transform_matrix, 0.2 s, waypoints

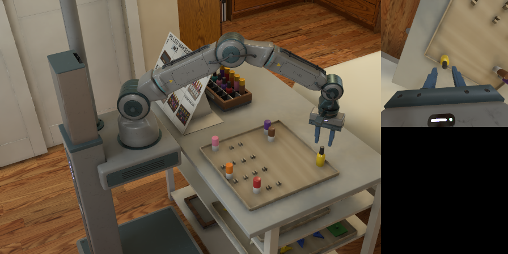R 644 -343 117, 0 1 -100, -59 81 1, 36. Camera -311 -1345 1161, 33 74 -59, 90 -44 -5
matrix: -0.807 -0.590 0.001 0.644 -0.590 0.807 0.009 -0.343 -0.006 0.006 -1.000 0.117; gripper: 0.036

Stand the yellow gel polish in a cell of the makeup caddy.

matrix: -0.807 -0.590 0.001 0.643 -0.590 0.807 0.009 -0.344 -0.006 0.006 -1.000 0.094
